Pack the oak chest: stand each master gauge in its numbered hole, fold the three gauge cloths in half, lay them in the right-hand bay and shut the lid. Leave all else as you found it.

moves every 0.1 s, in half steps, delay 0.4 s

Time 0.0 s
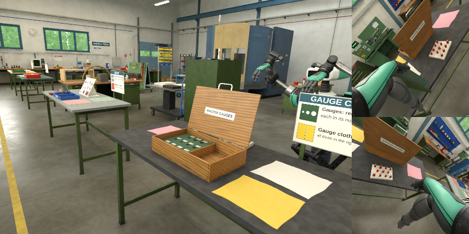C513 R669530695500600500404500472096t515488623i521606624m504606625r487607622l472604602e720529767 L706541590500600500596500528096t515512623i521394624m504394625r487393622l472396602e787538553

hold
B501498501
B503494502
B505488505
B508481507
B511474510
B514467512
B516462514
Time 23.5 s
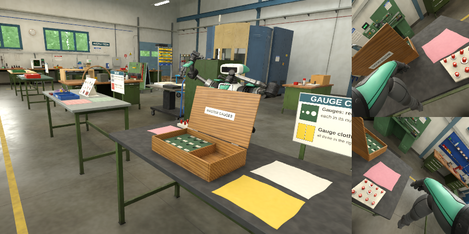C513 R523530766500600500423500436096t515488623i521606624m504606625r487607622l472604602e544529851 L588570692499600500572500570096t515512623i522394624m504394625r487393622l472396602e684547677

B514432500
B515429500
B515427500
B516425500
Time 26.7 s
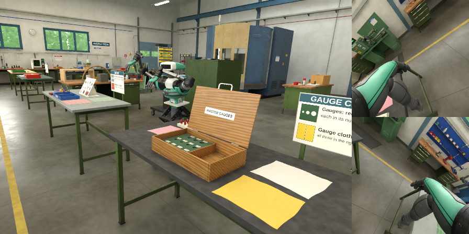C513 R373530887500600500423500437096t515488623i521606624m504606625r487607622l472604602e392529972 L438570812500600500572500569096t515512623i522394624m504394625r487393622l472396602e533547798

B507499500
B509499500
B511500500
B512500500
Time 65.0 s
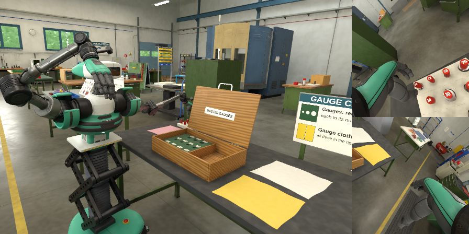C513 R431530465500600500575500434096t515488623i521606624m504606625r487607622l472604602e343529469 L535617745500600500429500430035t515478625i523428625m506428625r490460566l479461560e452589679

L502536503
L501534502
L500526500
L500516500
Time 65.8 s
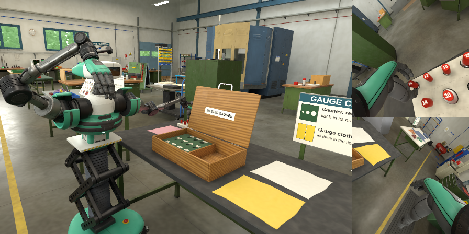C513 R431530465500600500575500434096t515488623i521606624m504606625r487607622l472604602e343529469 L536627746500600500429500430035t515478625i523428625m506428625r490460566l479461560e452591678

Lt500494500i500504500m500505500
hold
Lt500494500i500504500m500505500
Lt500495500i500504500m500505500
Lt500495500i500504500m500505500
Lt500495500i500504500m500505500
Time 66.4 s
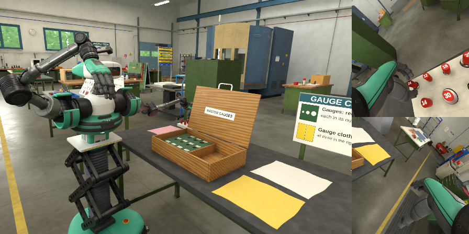C513 R431530465500600500575500434096t515488623i521606624m504606625r487607622l472604602e343529469 L536627746500600500429500430033t515477625i523429625m506429625r490460566l479461560e452591678

Lt500500499i500504500m500505500
Li500504500m500505500
Li500504500m500505500
Li500504500m500505500
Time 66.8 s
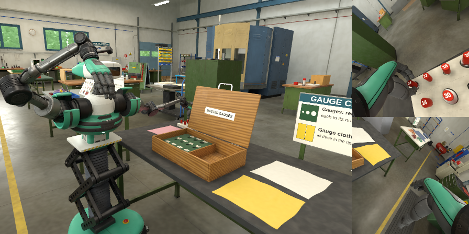C513 R431530465500600500575500434096t515488623i521606624m504606625r487607622l472604602e343529469 L536627746500600500429500430020t515471625i523435625m506436625r490460566l479461560e452591678

Li500504500m500500499
Li500505500m500499499
Lt500499500i500505500
Li500505500
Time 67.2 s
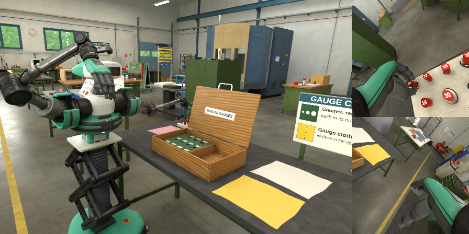C513 R431530465500600500575500434096t515488623i521606624m504606625r487607622l472604602e343529469 L536627746500600500429500430015t515471624i523440625m506442626r490460566l479461560e452591678

Lt500495499i500501499m500501499
Lt501490498i499502498m500503499r500500497l500500498
Ll501500497
Lt501491498i499504499m500504499r500500497
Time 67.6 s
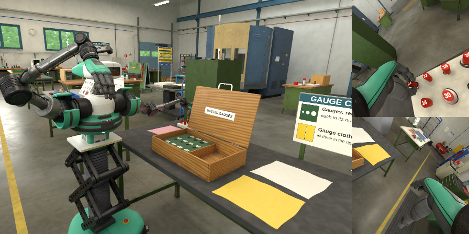C513 R431530465500600500575500434096t515488623i521606624m504606625r487607622l472604602e343529469 L536627746500600500429500430014t515472624i524444626m506442625r490460566l479461560e452591678

Lt501490497i499505498m500505498r500500497l501499497
Li499506498m500506498r500500497
Lt501489497i499506498r500500497l500500498
Lr500500497l500500498
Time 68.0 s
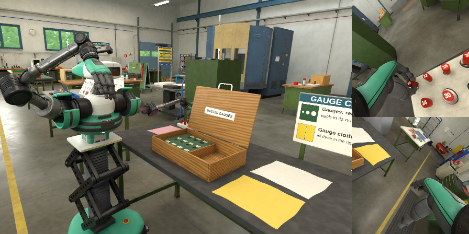C513 R431530465500600500575500434096t515488623i521606624m504606625r487607622l472604602e343529469 L536627746500600500429500430011t515470624i524445625m506442625r490460564l478461559e452591678

Lm499506497l500500498
L500498500r500499497l500499498
L500494500
L500486500
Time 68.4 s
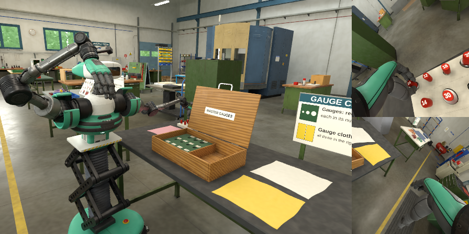C513 R431530465500600500575500434096t515488623i521606624m504606625r487607622l472604602e343529469 L536627746500600500429500430010t516469624i524445625m506443625r490460561l479460555e452591678

L500478500r499499499l500499499
L500472500
L500466500
L498450497t500487496i498506498m500507497r500498499l500500499
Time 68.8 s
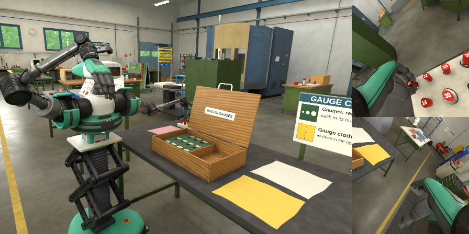C513 R431530465500600500575500434096t515488623i521606624m504606625r487607622l472604602e343529469 L536627746500600500429500430010t516469624i524446625m506443625r490459558l479459553e452591678

L497428492500502500500t500485496i498507498
L486422473501508502500t501483495i498508497m500508496
L473434445501518502500t501484495e468524505
L457456425500526500500e453548501
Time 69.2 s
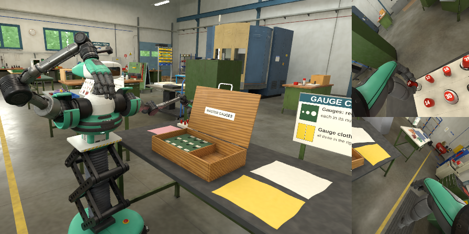C513 R431530465500600500575500434096t515488623i521606624m504606625r487607622l472604602e343529469 L536622746500600500429500430010t516469624i524446625m506443625r490458556l478458552e452589679

L452470413498530501500
L452476408498532501500
L452478408498532501500
L452478408498532501500e459538489
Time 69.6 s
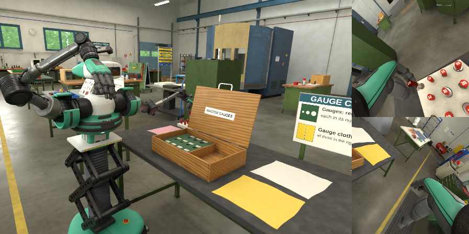C513 R431530465500600500575500434096t515488623i521606624m504606625r487607622l472604602e343529469 L533608741500600501425500434009t515469624i524446625m506443625r490457556l478458551e449589680

L452478406498532501500
L452478406498532501500
L450478407498532501500
L452478408497532500500
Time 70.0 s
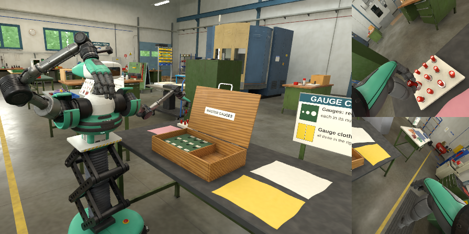C513 R431530465500600500575500434096t515488623i521606624m504606625r487607622l472604602e343529469 L524603723500600501413501452009t515469624i524446625m506443625r490457556l478458551e438598679

L453478407496532501500e465510497
L453478407497532502500e469508496
L452478406498532501500e496524482
L452478406498532501500e527540469
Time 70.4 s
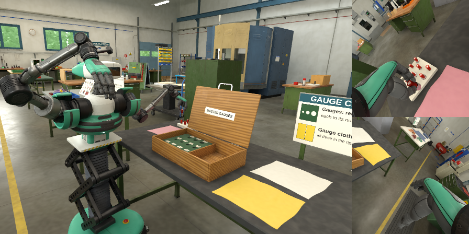C513 R431530465500600500575500434096t515488623i521606624m504606625r487607622l472604602e343529469 L515599706500600501405501469009t515469624i524446625m506443625r490457556l478458551e430604677

L455480406498532501500e538540468
L461478404498532501500e523518484
L467478402498530501500e504500499
L477482399498528501500e490484513
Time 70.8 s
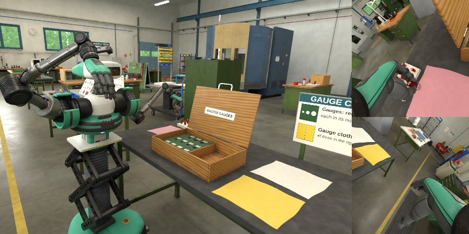C513 R431530465500600500575500434096t515488623i521606624m504606625r487607622l472604602e343529469 L504594685501600501400501493009t515469624i524446625m506443625r490457556l478458551e425608675

L491486398498524501500e481466528
L510490396497520502500e484446541
L526492396497516502500e490430549
L540496398497512500500e514428540
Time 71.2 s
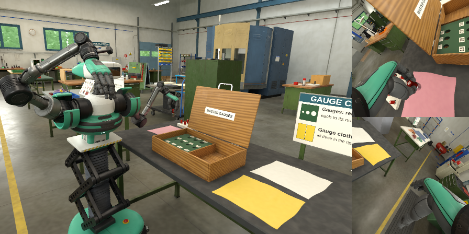C513 R431530465500600500575500434096t515488623i521606624m504606625r487607622l472604602e343529469 L496590666501600501401501514009t515469624i524446625m506443625r490457556l478458551e429612672

L545498402497510500500e545442526
L549498404497508500500e565454515
L552500404497506500500e576454507
L555502404e580450501
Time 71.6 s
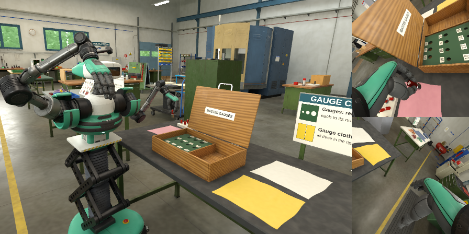C513 R431530465500600500575500434096t515488623i521606624m504606625r487607622l472604602e343529469 L497587646500600501404499528009t515469624i524446625m506443625r490457556l478458551e426602679

L552506404499502498500e579450497
L549508404e580448489
L546510403499498498500e579446481
L546514403497494500500e579444474
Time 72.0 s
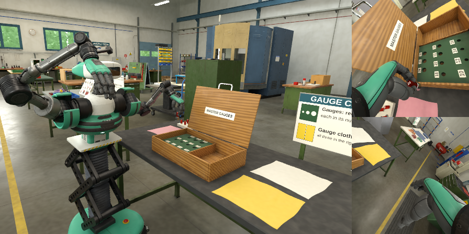C513 R431530465500600500575500434096t515488623i521606624m504606625r487607622l472604602e343529469 L505587629499600501406499534009t515469624i524446625m506443625r490457556l478458551e438591683

L543520403497490500500e580446463
L542524404499488498500
L542526404499486498500
L542528404499486498500
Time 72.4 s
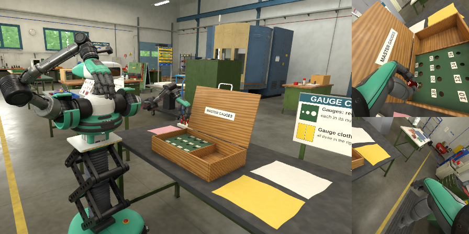C513 R431530465500600500575500434096t515488623i521606624m504606625r487607622l472604602e343529469 L515589610499600501406499535009t515469624i524446625m506443625r490457556l478458551e455580680

L539528406499486498500
L535536417499488498500
L526544436498490497500
L518552461
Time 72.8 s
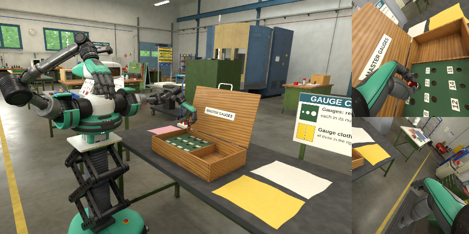C513 R431530465500600500575500434096t515488623i521606624m504606625r487607622l472604602e343529469 L524594588499600501404499527009t515469624i524446625m506443625r490457556l478458551e471568672

L508554481499496498500
L504546495
L500534500
L501518502
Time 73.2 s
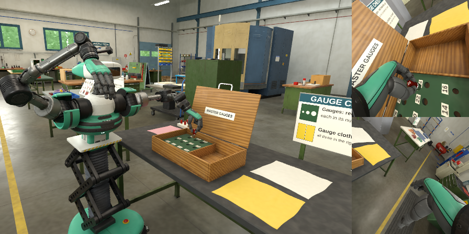C513 R431530465500600500575500434096t515488623i521606624m504606625r487607622l472604602e343529469 L531602572499600501402499520009t515469624i524446625m506443625r490457556l478458551e483560659

L500506500
hold
hold
hold
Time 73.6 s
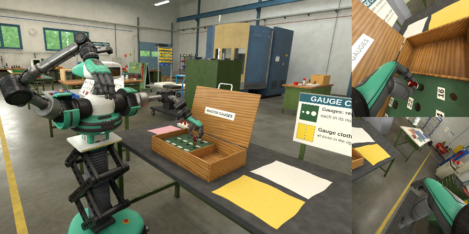C513 R431530465500600500575500434096t515488623i521606624m504606625r487607622l472604602e343529469 L532611569500600500402500518009t515469624i524446625m506443625r490457556l478458551e484561656

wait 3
L498500501497500500500
L497502500496500498500
L494506499496500498500
L496508498
L497506500
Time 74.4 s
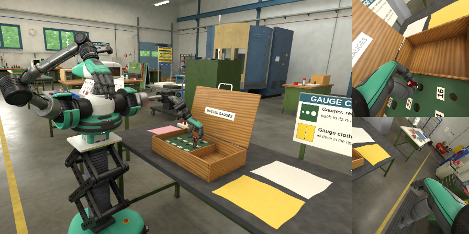C513 R431530465500600500575500434096t515488623i521606624m504606625r487607622l472604602e343529469 L532612569500600500402500518009t515469624i524446625m506443625r490457556l478458551e484561657

hold
hold
hold
hold
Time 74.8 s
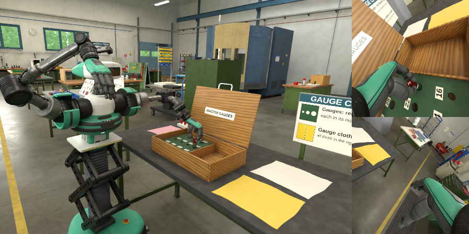C513 R431530465500600500575500434096t515488623i521606624m504606625r487607622l472604602e343529469 L532614569501600498402501518009t515469624i524446625m506443625r490457556l478458551e484562658

hold
Lt500484495i498507497m500509495
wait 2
L500500500
L500502500
L500504500
L500504500
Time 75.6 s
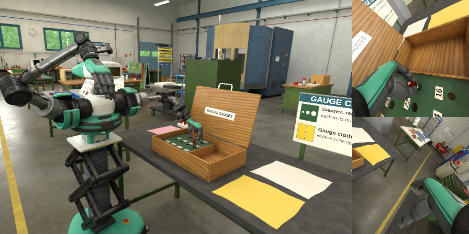C513 R431530465500600500575500434096t515488623i521606624m504606625r487607622l472604602e343529469 L532614569501600498402501518009t515469624i523446625m507443625r490457556l478458551e484562658

L500504500
L500504500
L500504500
L500504500
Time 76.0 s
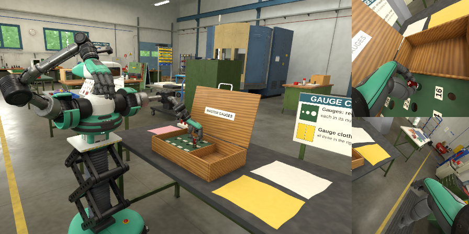C513 R431530465500600500575500434096t515488623i521606624m504606625r487607622l472604602e343529469 L532614569501600498402501518009t515469624i523446625m507443625r490457556l478458551e484562657

hold
hold
hold
L497500500
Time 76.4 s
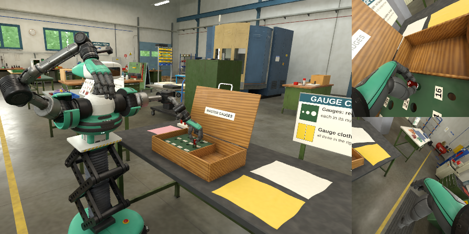C513 R431530465500600500575500434096t515488623i521606624m504606625r487607622l472604602e343529469 L532615569501600498402501518009t515469624i523446625m507443625r490457556l478458551e484562657

L497504500
L498510501
L500512500e501496502
L500510500e502494499
L500504500
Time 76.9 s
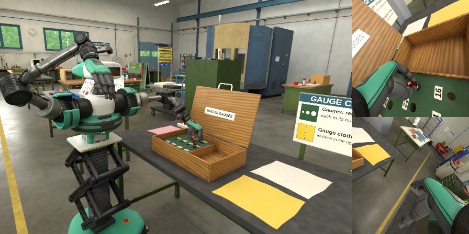C513 R431530465500600500575500434096t515488623i521606624m504606625r487607622l472604602e343529469 L532616569501600498402501518009t515469624i523446625m507443624r490457556l478458551e484562657

hold
L500500500
hold
hold
